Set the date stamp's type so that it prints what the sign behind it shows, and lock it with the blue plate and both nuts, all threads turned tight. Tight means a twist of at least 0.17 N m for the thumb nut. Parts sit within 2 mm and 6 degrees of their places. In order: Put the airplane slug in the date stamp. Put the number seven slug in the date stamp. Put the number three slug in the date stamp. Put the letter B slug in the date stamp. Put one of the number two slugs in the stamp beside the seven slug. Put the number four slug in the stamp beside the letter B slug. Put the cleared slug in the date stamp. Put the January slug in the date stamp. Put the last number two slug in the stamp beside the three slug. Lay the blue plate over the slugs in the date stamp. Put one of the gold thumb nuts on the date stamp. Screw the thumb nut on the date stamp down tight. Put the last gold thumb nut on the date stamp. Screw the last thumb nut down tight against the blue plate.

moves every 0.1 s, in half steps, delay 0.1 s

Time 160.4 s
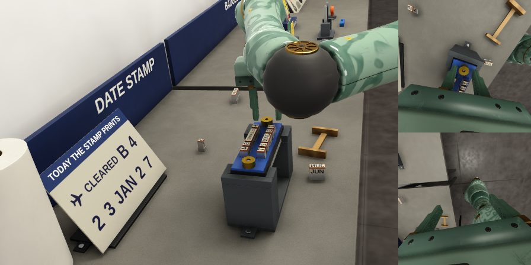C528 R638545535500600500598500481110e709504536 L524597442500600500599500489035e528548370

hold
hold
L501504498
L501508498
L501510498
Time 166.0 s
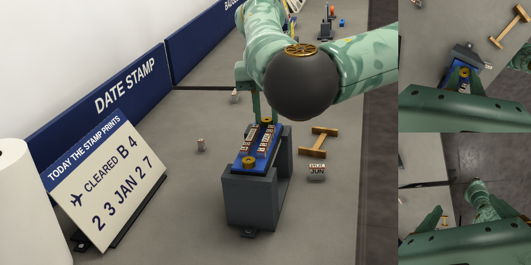C528 R638545535500600500598500481110e709504536 L524599442500600500600500493022e528549370

L503504500500506500500
L503504500501534498500
L504504501501566498500
L506504499501594498500
L506504499500612497500
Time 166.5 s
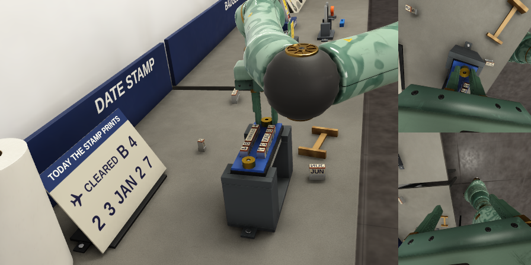C528 R638545535500600500598500481110e709504536 L524599442499600500588501452022e528549370

L506504499500618497500
L506504499500620497500
L506504499500620497500
L506504499498620496500
L506504499498622496500
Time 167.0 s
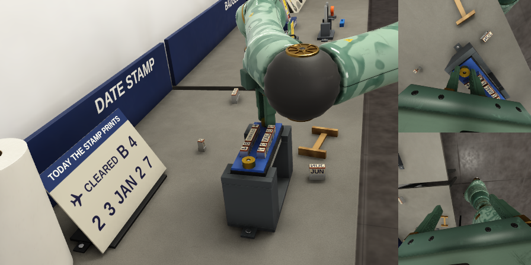C528 R638545535500600500598500481110e709504536 L524599442499600501498501400022e528549369

L504504498497620498500
L504504498497620498500
L504504498497620498500
L504504498497620498500
L504504498498618499500
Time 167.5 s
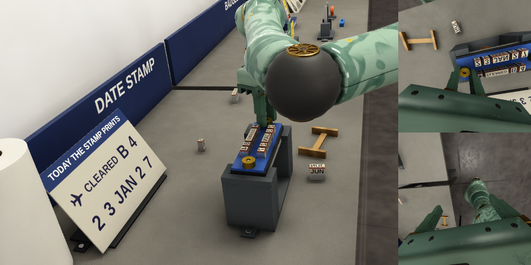C528 R638545535500600500598500481110e709504536 L524599442499600501415500447022e528549369

L504504498498606499500
L504504498498586499500
L504504498498550499500
hold
hold
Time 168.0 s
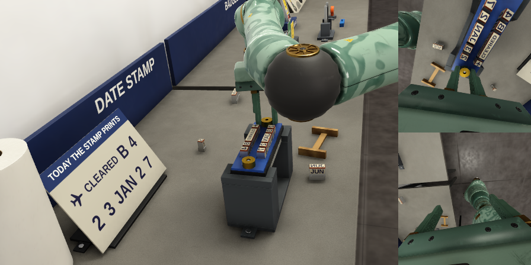C528 R638545535500600500598500481110e709504536 L524599442500600501401500515022e528549369

hold
L504504498497502500513
hold
hold
L501500498500502500500
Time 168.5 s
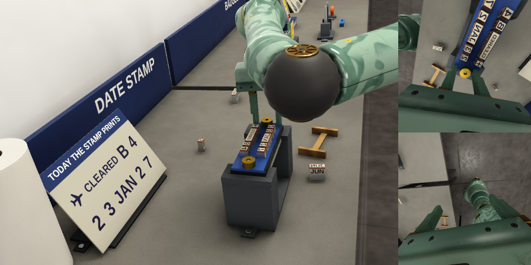C528 R638545535500600500598500481110e709504536 L524599442500600500401500516035e528549370

L500494500
L500486500
L500484500500482500500
L501488498500452500500
L503494500500422500500
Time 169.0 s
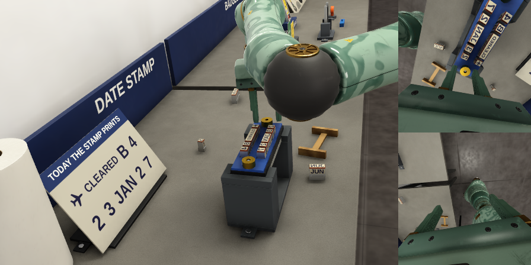C528 R638545535500600500598500481110e709504536 L524597442500600500400500500035e528549370

L500498500499400502500
L500500500499388502500
L500500500499382502500
L502500501502382501500
L502498501502382501500
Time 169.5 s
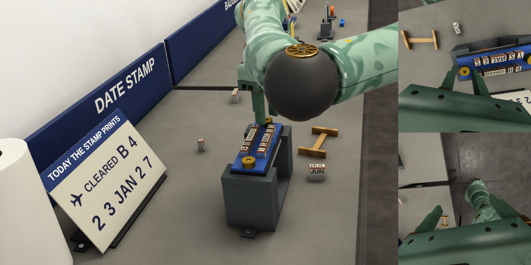C528 R638545535500600500598500481110e709504536 L524597442500600500449500414035e528549370

L501498498499382502500
L500500500499384502500
L500500500500384500500
L500500500500382500500
L501500498499382502500
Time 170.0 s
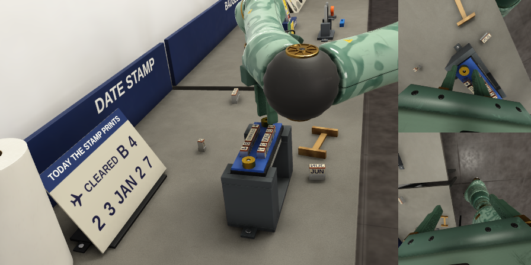C528 R638545535500600500598500481110e709504536 L524597442500600500563500422035e528549370

L500504500499382502500
L500508500500392500500
L500514500500408500500
L501512498500436500478
L501506498500470500500
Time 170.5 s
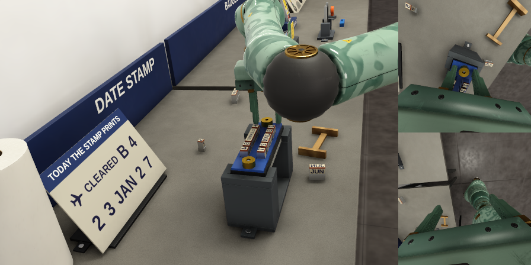C528 R638545535500600500598500481110e709504536 L524599442500600500599500489025e528550370

hold
hold
L504500501500520500500
L504500501500550500500
L504500501500580500500
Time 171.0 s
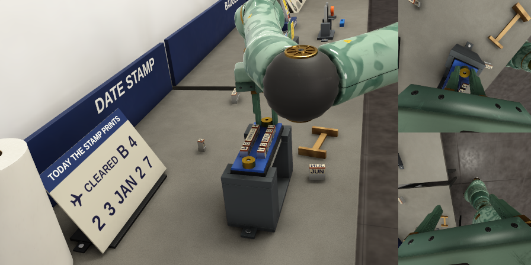C528 R638545535500600500598500481110e709504536 L524599442500600500597500477022e528550370

L504500501501604498500
L506500499501616498500
L506500499501620498500
L506500499500620497500
L506500499500620497500
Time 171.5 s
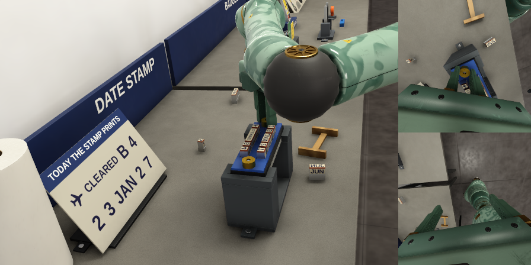C528 R638545535500600500598500481110e709504536 L524599442499600500520500402022e528549370

L506500499500620497500
L506500499500620497500
L506500499497622498500
L504500498497622498500
L504502498497620498500
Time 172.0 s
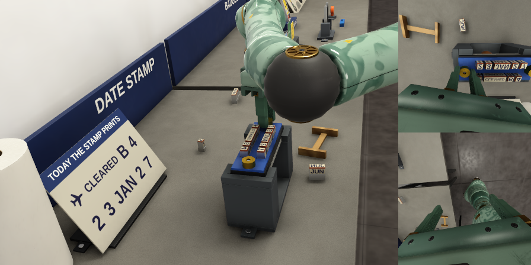C528 R638545535500600500598500481110e709504536 L524599442499600501428500430022e528549369

L504502498498618499500
L504502498498612499500
L504502498498596499500
L504500498498568499500
L504500498498532499500
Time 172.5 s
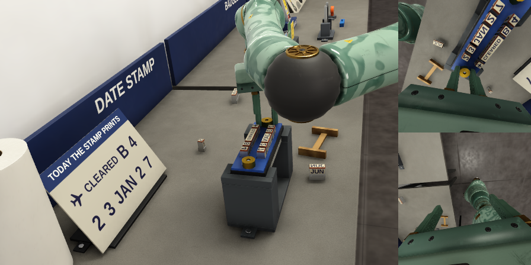C528 R638545535500600500598500481110e709504536 L524599442499600501401499512022e528549369

hold
hold
L504500498498502499513
hold
hold
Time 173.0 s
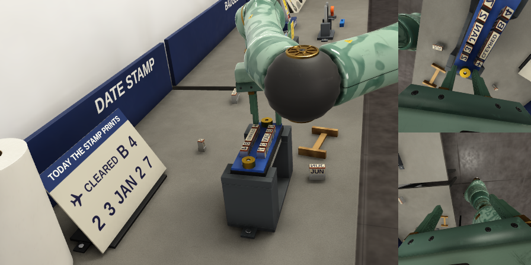C528 R638545535500600500598500481110e709504536 L524599442500600500401500516035e528549369

hold
hold
L500492500
L501484498500496500500
L501484498500468500500
L500490500499436502500
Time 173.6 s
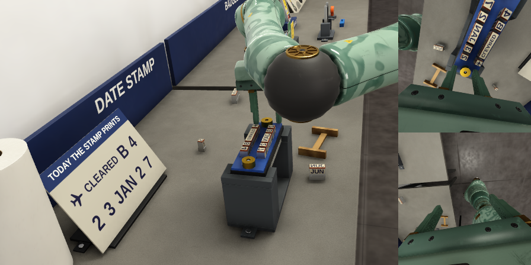C528 R638545535500600500598500481110e709504536 L524597442500600500401500512035e528549369

L500496500499408502500
L502498501500392500500
L502500501500384500500
L501500498499382502500
L501500498499382502500
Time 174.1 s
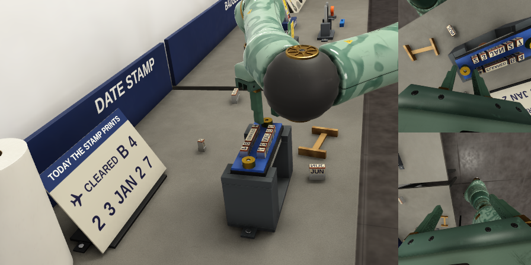C528 R638545535500600500598500481110e709504536 L524597442500600500431500427035e528550370

L502500501500382503500
L502500501500384500500
L500500500500382500500
L498498499499382502500
L501500498499382502500
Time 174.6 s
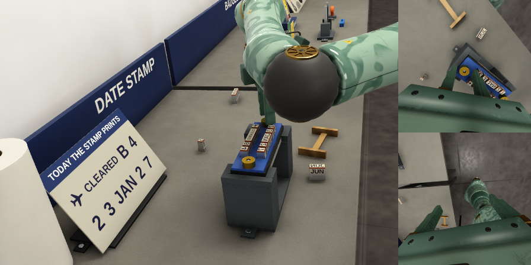C528 R638545535500600500598500481110e709504536 L524597442500600500544500410035e528550370

L502502501500382500500
L500506500500384500500
L500512500499400502500
L501514498499420502478
L501508498502454501500
